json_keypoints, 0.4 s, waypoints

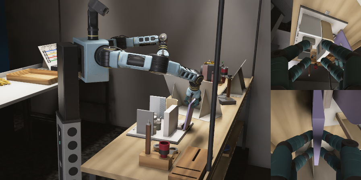R 604 -247 139, 22 43 -88, -70 70 16, 3, tips 18 -8 131, 19 11 131, -19 11 131, -19 -8 131. L 569 96 295, -21 -43 -88, 90 -44 0, 19, tips 19 17 131, 19 -18 131, -19 -17 131, -19 17 131. Base. Camera -507 -1963 743, 38 89 -25, 92 -39 2
{"right": {"points": [577.5, -298.7, 244.3, 612.2, -255.3, 137.3, 596.2, -239.4, 141.0], "thumb": [18.3, -7.9, 130.6], "index": [18.6, 11.1, 131.3], "middle": [-18.6, 10.6, 130.7], "ring": [-18.6, -8.5, 130.7]}, "left": {"points": [594.6, 147.0, 400.2, 586.4, 87.0, 294.8, 551.7, 104.0, 294.9], "thumb": [18.7, 17.4, 130.6], "index": [18.6, -17.6, 131.1], "middle": [-18.6, -16.7, 131.1], "ring": [-18.6, 17.4, 130.6]}, "base": [0.0, 0.0, 0.000]}

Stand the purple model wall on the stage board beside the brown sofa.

{"right": {"points": [568.5, -288.6, 243.6, 606.3, -248.3, 136.6, 592.3, -234.2, 138.8], "thumb": [18.3, 18.0, 115.6], "index": [18.6, -29.4, 100.4], "middle": [-18.6, -27.5, 101.3], "ring": [-18.6, 28.7, 101.3]}, "left": {"points": [594.6, 147.1, 400.1, 586.7, 86.9, 294.7, 551.5, 104.2, 294.8], "index": [18.6, -18.3, 131.2], "middle": [-18.6, -17.6, 131.1], "ring": [-18.6, 17.9, 130.6]}}
